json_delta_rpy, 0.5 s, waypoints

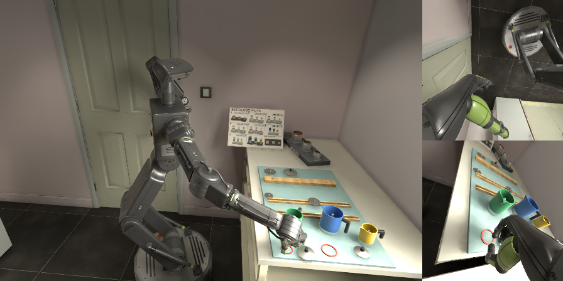R 364 -633 42, 0 0 -100, 77 64 1, 5, tips 18 33 106, 18 62 107, 6 44 74, -10 40 66, -22 39 59. L 25 378 162, -88 -37 -30, -21 -25 94, 96, tips 15 12 123, 21 -106 124, 4 -106 125, -13 -107 122, -28 -104 102. Base. Camera -94 -1191 785, 25 87 -42, 96 -26 2

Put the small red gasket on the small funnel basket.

{"right": {"position": {"x": 1.5, "y": 0.4, "z": -33.8}, "rotation": {"roll": -0.1, "pitch": 0.0, "yaw": 0.0}, "thumb": {"thumb_x": 0.1, "thumb_y": -0.2, "thumb_z": 0.0}, "index": {"index_x": 0.0, "index_y": 0.1, "index_z": 0.0}, "middle": {"middle_x": 0.0, "middle_y": 0.0, "middle_z": 0.1}, "ring": {"ring_x": -0.1, "ring_y": 0.0, "ring_z": -0.2}, "little": {"little_x": 0.2, "little_y": -0.1, "little_z": 0.0}}, "left": {"position": {"x": 0.0, "y": 0.1, "z": -0.1}}}
